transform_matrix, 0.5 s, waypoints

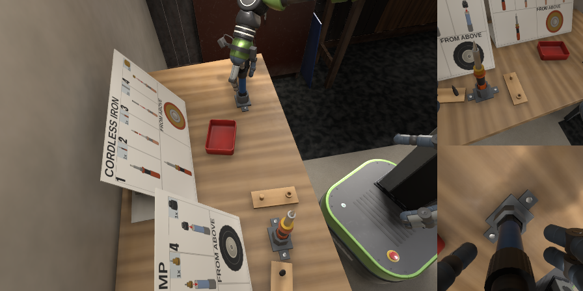R 423 -575 103, 0 0 -100, -90 -43 0, 62, tips 0 -40 145, 12 39 147, -12 39 147. L 458 -58 290, 55 -61 -57, -75 -66 0, 126, tips 0 75 145, 12 -74 147, -12 -74 147. Camera 786 -54 682, -23 -50 -84, -84 53 -9
right matrix: 0.426 -0.905 -0.004 0.423 -0.905 -0.426 0.002 -0.575 -0.003 0.003 -1.000 0.103; gripper: 0.062; thumb: 0.000 -0.040 0.145; index: 0.012 0.039 0.147; middle: -0.012 0.039 0.147
left matrix: 0.379 -0.747 0.546 0.458 -0.428 -0.665 -0.613 -0.058 0.821 -0.001 -0.572 0.290; gripper: 0.126; thumb: 0.000 0.075 0.145; index: 0.012 -0.074 0.147; middle: -0.012 -0.074 0.147

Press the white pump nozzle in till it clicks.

right matrix: 0.426 -0.905 -0.004 0.423 -0.905 -0.426 0.003 -0.576 -0.004 0.003 -1.000 0.131; gripper: 0.075; thumb: 0.000 -0.047 0.145; index: 0.012 0.045 0.147; middle: -0.012 0.046 0.147
left matrix: 0.380 -0.747 0.545 0.458 -0.427 -0.664 -0.613 -0.058 0.821 0.000 -0.572 0.289
